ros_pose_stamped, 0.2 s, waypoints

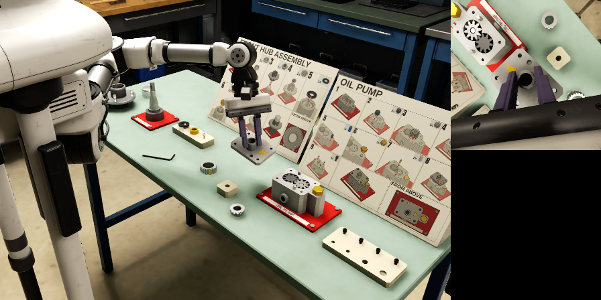R 649 -139 143, -15 -33 -93, -83 55 -6, 25. Base. Camera -131 -783 717, 62 59 -51, 69 -72 1
pose: {position: {x: 0.6492, y: -0.1392, z: 0.1431}, orientation: {x: 0.459, y: -0.869, z: 0.111, w: 0.146}}
gripper: {position: 0.0255}
base: {forward: 0.0000, left: 0.0000, turn_left: 0.000}

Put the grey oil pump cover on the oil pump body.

pose: {position: {x: 0.6522, y: -0.1969, z: 0.1374}, orientation: {x: 0.438, y: -0.865, z: 0.125, w: 0.211}}
gripper: {position: 0.0000}
base: {forward: 0.0000, left: -0.0001, turn_left: 0.000}
